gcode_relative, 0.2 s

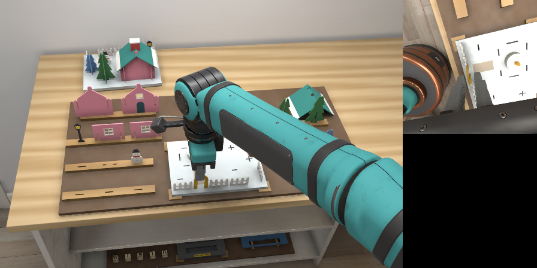R 483 389 82, 0 0 -100, 95 31 0, 16. Camera -108 299 841, 67 10 -73, 18 -98 3

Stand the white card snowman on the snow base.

G91 G1 X8.9 Y31.7 Z16.9
